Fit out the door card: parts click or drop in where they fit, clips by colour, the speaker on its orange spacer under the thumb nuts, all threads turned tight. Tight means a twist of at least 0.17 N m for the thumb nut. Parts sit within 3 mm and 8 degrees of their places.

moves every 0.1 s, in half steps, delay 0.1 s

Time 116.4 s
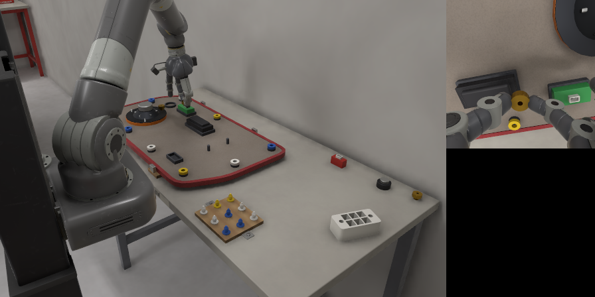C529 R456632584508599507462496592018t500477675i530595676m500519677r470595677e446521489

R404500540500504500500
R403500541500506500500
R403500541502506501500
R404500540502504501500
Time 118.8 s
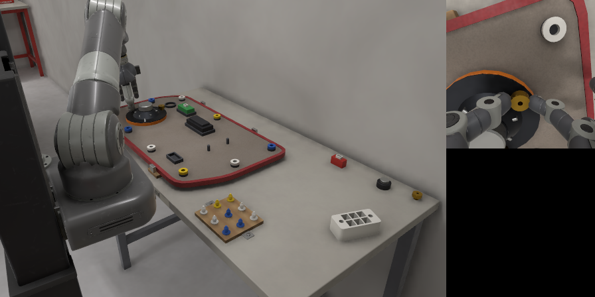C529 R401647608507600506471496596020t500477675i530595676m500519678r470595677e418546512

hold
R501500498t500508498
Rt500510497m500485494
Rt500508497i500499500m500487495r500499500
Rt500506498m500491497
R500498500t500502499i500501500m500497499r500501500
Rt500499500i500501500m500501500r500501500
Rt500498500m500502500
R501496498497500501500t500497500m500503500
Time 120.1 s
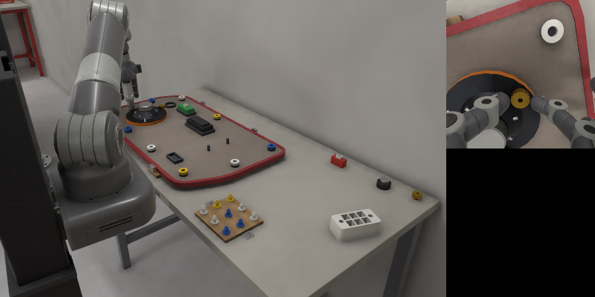C529 R401645608502600501473499596027t500473675i530595676m500523678r470595677e420549514

R497498498499588502500i500522486r500517490
R498500499500588500500i500520486m500501500r500518488
R500500500500588500500i500513490r500515489
R501500503500582500500t500499501i500508493r500512491
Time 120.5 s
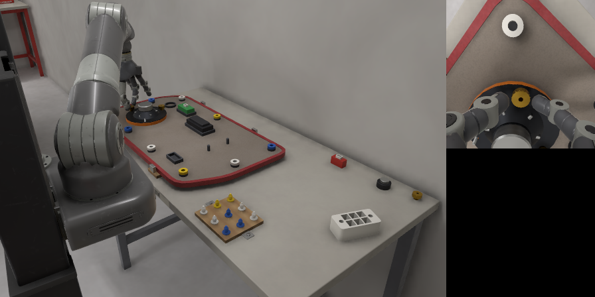C529 R401644608500600499535501594029t500473675i530615664m500525678r470612667e417550514

R500502516500550500500i500504496
R502502533i500503498r500503497
R506500538
R511500534r500501499
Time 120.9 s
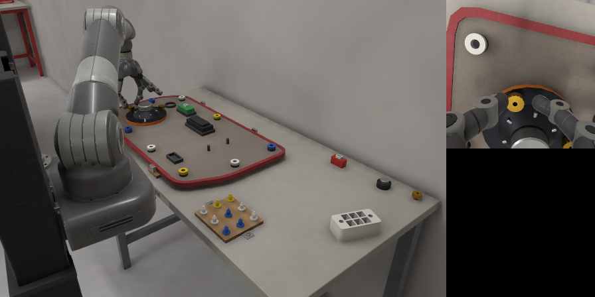C529 R401645612500600499569501572031t500471676i530624657m500525678r470624658e415556516

R523502525t500502499r500504496
R532504516
R537506503501500498500t500503499r500504496
R543506490t500505499r500502498
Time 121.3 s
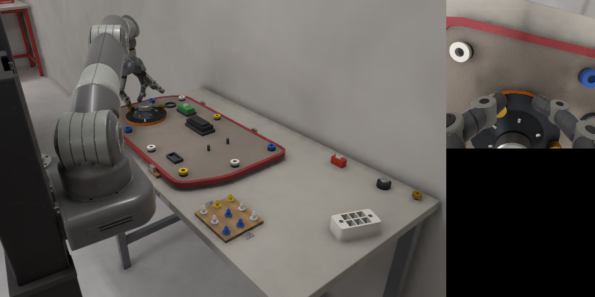C529 R403644617499600499569502573033t500469677i530625657m500525678r470622659e416566520

R546506476t500505499
R548504460t500503499
R528502451t500498501r500503497
R494494458t500497501
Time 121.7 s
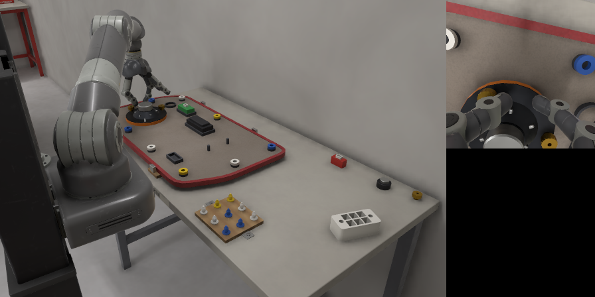C529 R410645615500600499570501571025t500477674i530625657m500525678r470621660e420556517

R472500477t500497501
R464506491r500503497
R467502497
R463504509t500495502
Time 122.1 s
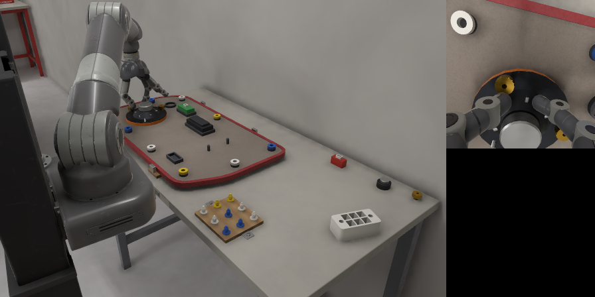C529 R407645608500600499569500572026t500476675i530624657m500525678r470620661e418549514

R472504521r500503497
R484504528t500496502
R503502531t500498501r500503497
R514500531r500503497
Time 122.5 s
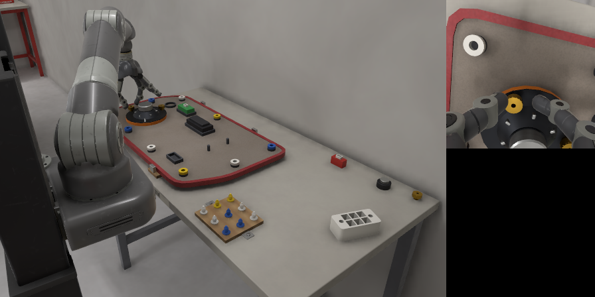C529 R400645612500600499569501573031t500471676i530624657m500525678r470618662e415556517

R523500525r500503497
R532502516t500502499
R537502503t500504499
R543506490t500505498
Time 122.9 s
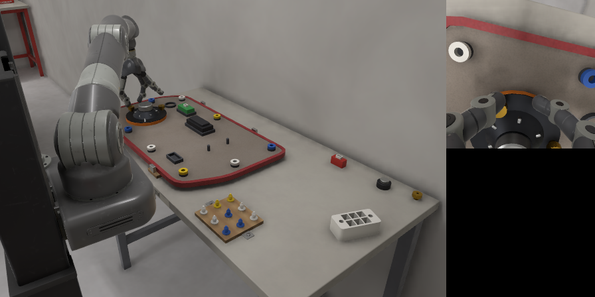C529 R403644617499600499569501573035t500467677i530624657m500525678r470616664e415565520

R548504477t500507498r500506495
R552504465t500508498
R549504454t500509498
R544504447t500511498r500505496
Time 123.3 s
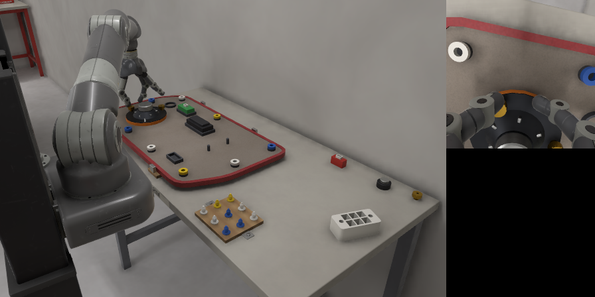C529 R403644616497600500570502571036t500466677i530624657m500525678r470617663e418556517

R523508460t500513497r500505496
R488512481t500513497r500505496
R455510507t500502500r500504496
R452510516t500497501
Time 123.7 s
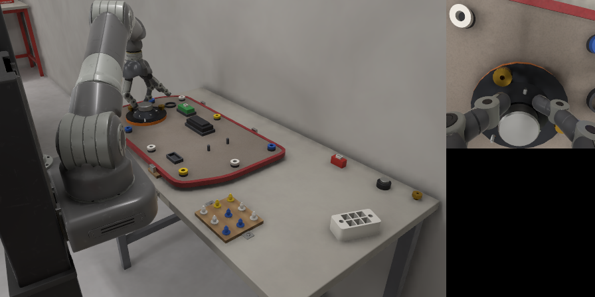C529 R409644608499600500570501572026t500476674i530624657m500525678r470622660e419549514

R467502522t500494503
R481508529t500494502
R496508532t500494502
R513502530
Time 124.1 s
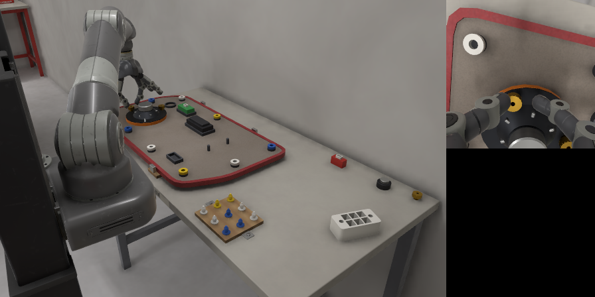C529 R401645612500600499569501573028t500474675i530624657m500525678r470624657e415556517

R526498524
R535500515
R539502504t500502500
R544504491t500504499
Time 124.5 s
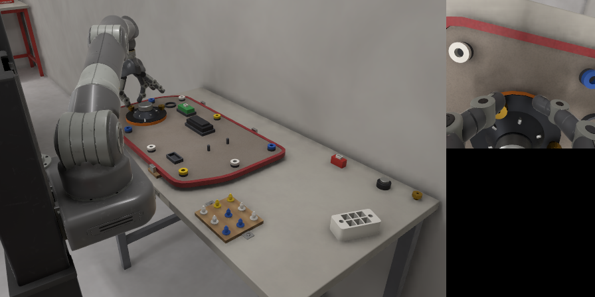C529 R403645617499600499569501573034t500468677i530624657m500525678r470624657e415565520

R550504478t500506499
R552506465t500508499
R550504453t500508498
R544504442t500509498
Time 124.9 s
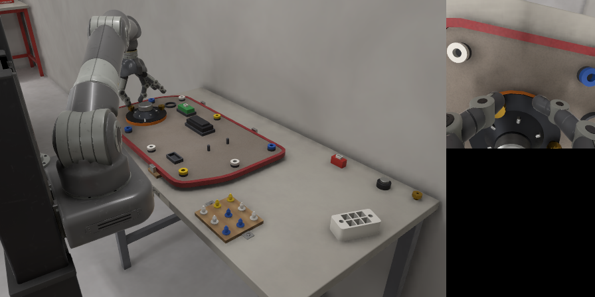C529 R403645617497600500570502571035t500467677i530624657m500525678r470624657e418557517

R535508446t500509498
R506512465t500511498
R473512494t500509499
R448512523t500500501
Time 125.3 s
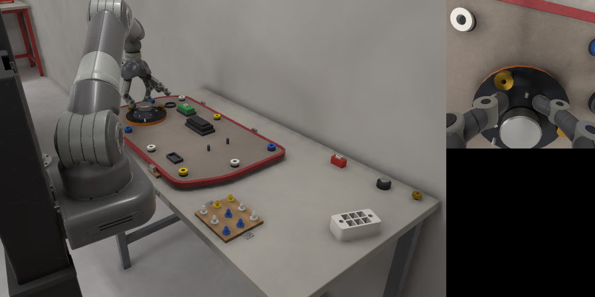C529 R410644606498600500570501571028t500474675i530624657m500525678r470624657e420547513

R458514529t500497501
R485510526t500494502
R499510530t500493502
R508510534t500493502
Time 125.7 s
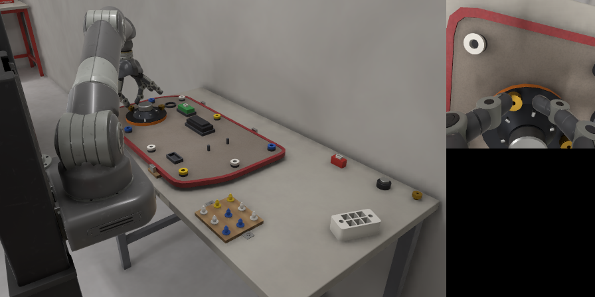C529 R401644612500600499569501573026t500476675i530624657m500525678r470624657e415556517

R523504525
R538500515
R542500503
R544504491t500503499
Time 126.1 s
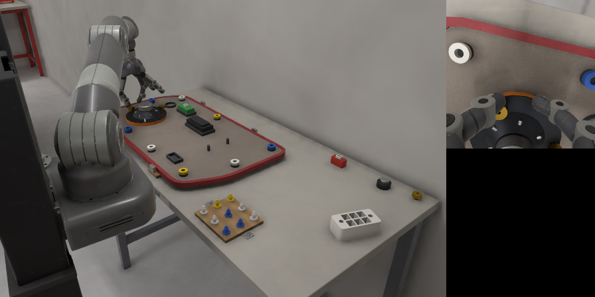C529 R403645617499600499569501573034t500468677i530624657m500525678r470624657e415566520

R549504475
R551502462t500504499
R557498456t500504499
R563492451t500504500
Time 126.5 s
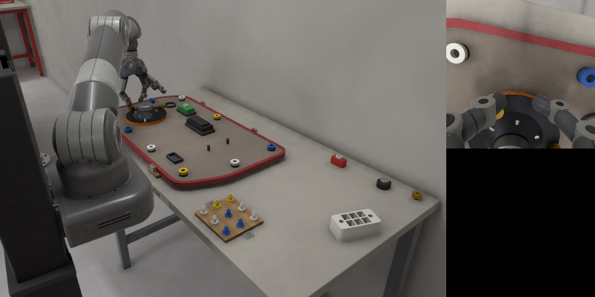C529 R403645617498600500570501571033t500469676i530624657m500525678r470624657e418557517

Rt500504500
Rt500505500
Rt500506499
Rt500507499
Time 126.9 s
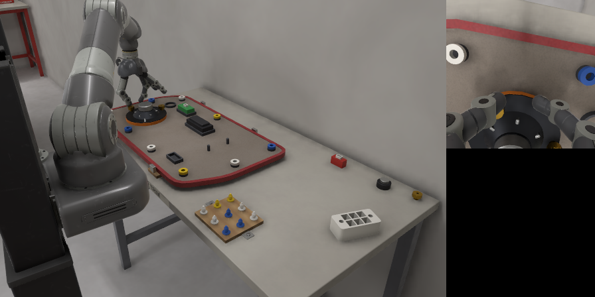C529 R404645617498600501572501570033t500469677i530624657m500525678r470624657e421545512

R499514444495500504500t500507498 B500500500
R462562433t500501499
R469572457t500498500
hold
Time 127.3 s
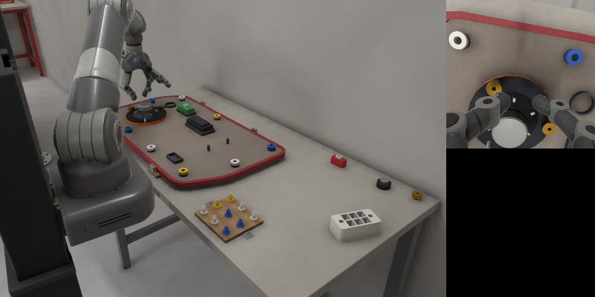C529 R409639609496600505573500569027t500475675i530624657m500525678r470625657e421544511

hold
R493508508t500496501m500502500
R505502496t500493502
R505494499t500492503
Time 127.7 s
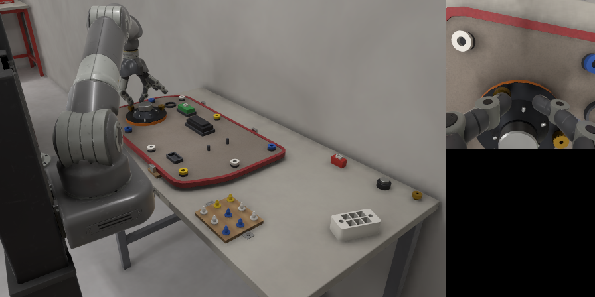C529 R405643613497600500572502570026t500476674i530624657m500526678r470625657e419552515

R499488506501500498500t500494502
R501488503t500498500
R506490497t500500499
Rt500501499
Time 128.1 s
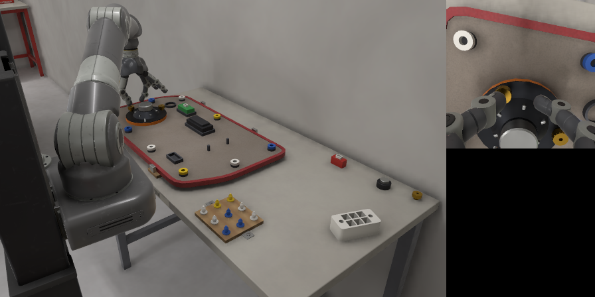C529 R406642612498600501572501570035t500469676i530624657m500527678r470625657e418553515

Rt500501500
Rt500504500m500496500
R503492499t500511500m500488500
R500488500t500512500m500488500
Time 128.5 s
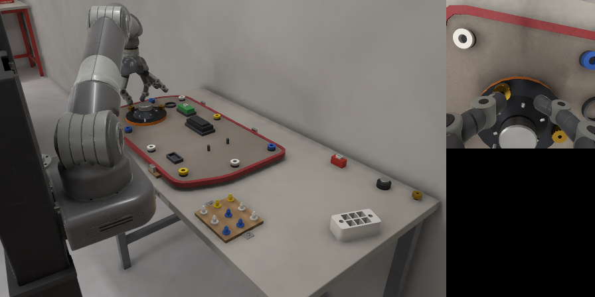C529 R406642612497600501572501570033t500470676i530624657m500527678r470625657e418552515

R488496493497502494500t500512500m500494500
R477506484494502487500t500505500m500495500
R471508481495500485500t500501500m500499500
R475502483494494487500t500504498i500499501m500490497r500498502
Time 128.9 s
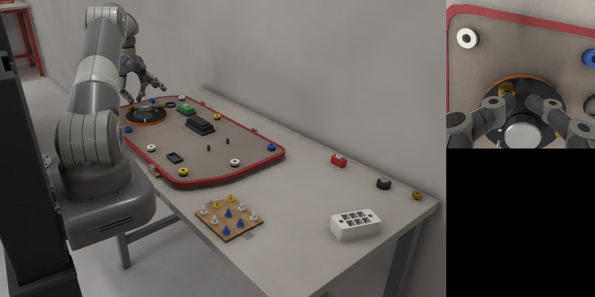C529 R404641611502600499572499569011t500482676i530624657m500517678r470625657e415553515

R485498489492460493500t500502500i500500499m500498500r500501500
R493500496491424500500t500506498i500499501m500490496r500498502
R501500498492408502500t500512495i500495504m500483492r500493506
R503500499494406503500t500500501i500504496m500503501r500500499
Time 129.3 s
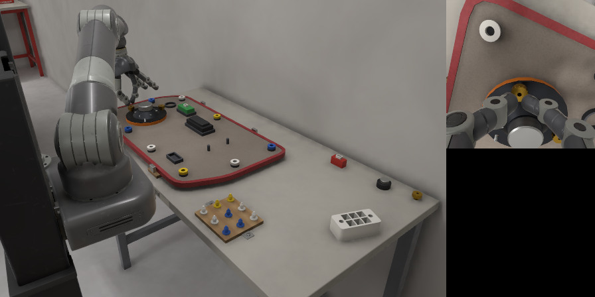C529 R400641608509600496548500588002t500485675i530622659m500511677r470625657e411555515

R500498500492406502500t500497502i500503497
R500500500491406504500r500508492
R500500500491406504500r500506495
R501500498492408502500r500503497
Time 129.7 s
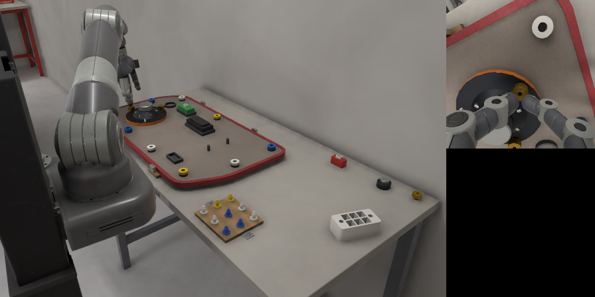C529 R401641608509600496476506597004t500485676i530624657m500512678r470619662e414554516

R501500498494408503500r500503497
R500500500493406505500r500503497
R500498500491406504500
R501500498492408502500
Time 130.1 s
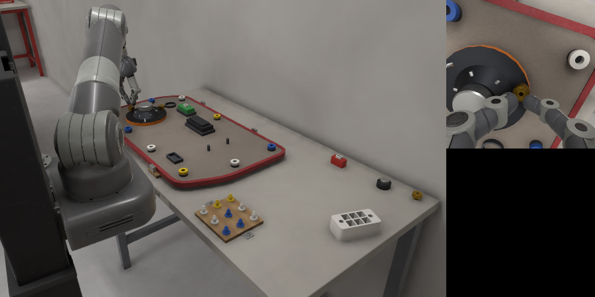C529 R401641608508600497417509555005t500484676i530624657m500513678r470623658e417554516

R500500500494408503500
R500498500494406503500
R501500498492406502500
R500500500492406502500
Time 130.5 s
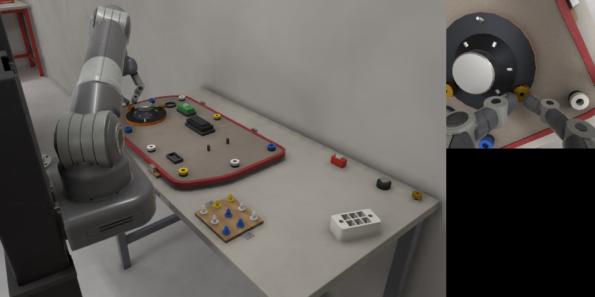C529 R401641608508600497401508485006t500484676i530624657m500513678r470625657e419554516

R500500500492408502500
R500502500492414502500
R500514500496450502500
R500526500499494502500
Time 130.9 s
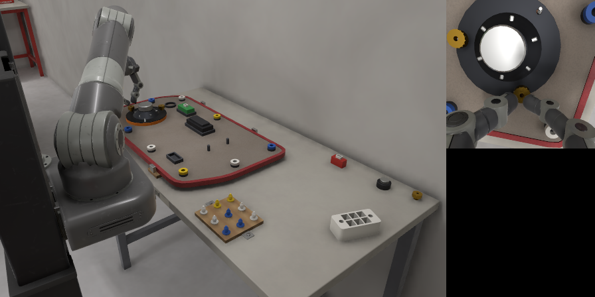C529 R401641608509600497435503424006t500484676i530624657m500513678r470625657e421555517

R500520500503542499500
R500514500506580497500
R502512501507596495500
R503512499507598495500m500504503
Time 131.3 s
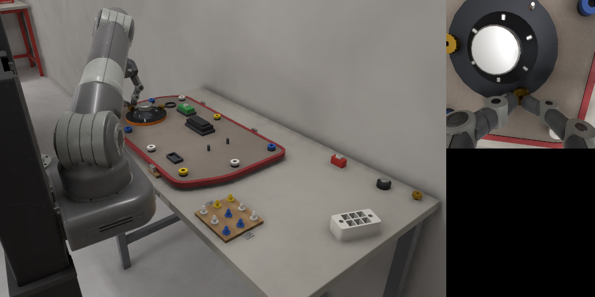C529 R400644608508600497418505443003t500484676i530624657m500510676r470625657e420556517

R502512501507598495500m500505504
R503512502507596495500m500506504
R504512500507596495500m500507505
R503512499507598495500m500508505
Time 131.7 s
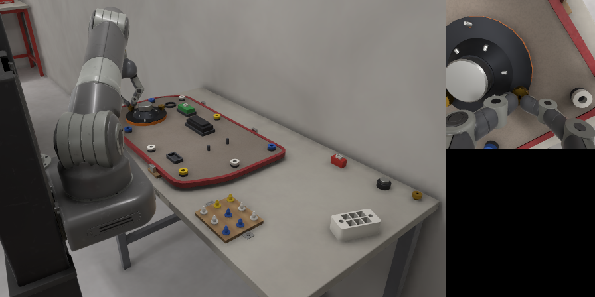C529 R400644608509600497401509514002t500484676i530624657m500510676r470625657e418555517

R503512499507598495500m500509505
R504512500509600496500m500510505
R503512502509602496500m500512506
R503512502507602495500m500513506
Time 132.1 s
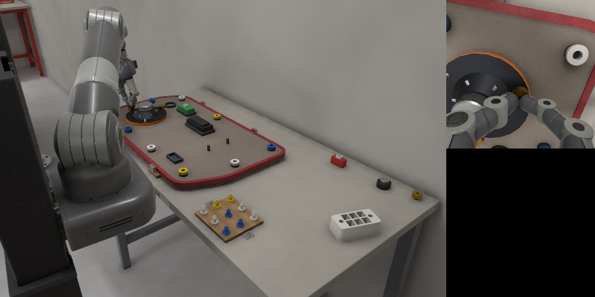C529 R400643608509600497438508578001t500484676i530624657m500509676r470625657e415555516

R503512499507602495500m500514506
R503514499509602496500m500515506
R503514499509600496500m500516506e494504503
R502514501506602497500m500517506
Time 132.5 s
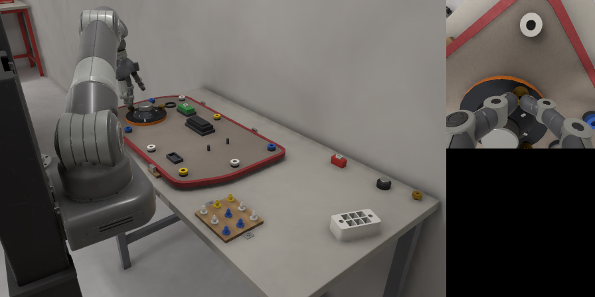C529 R400643608509600497512502599001t500484676i530624657m500509677r470625657e412555516

R503514502506602497500m500518506
R502512501507602495500m500519506
R502512501507602495500m500520506
R503512502507602495500m500520506
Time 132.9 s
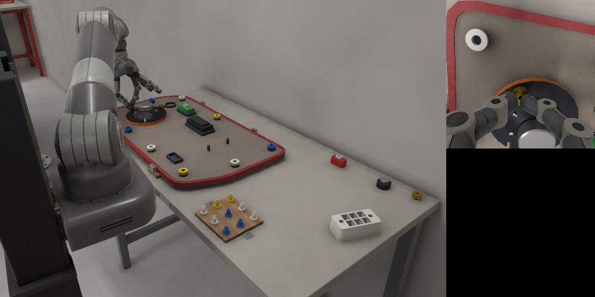C529 R400643608508600496578496562002t500484676i530624657m500510677r470625657e410555515

R506512501507602495500m500520506
R506512501507602495500
R506512501509602496500
R507512499509602496500
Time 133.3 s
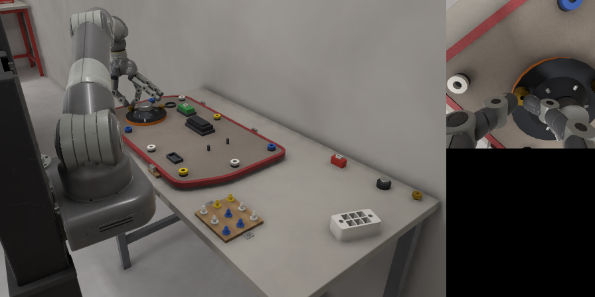C529 R400643608508600496599492489006t500484676i530624657m500514678r470625657e406556515

R505508499505580496500
R504500498501544498500
R503492499502518501500m500499500
Rm500493498
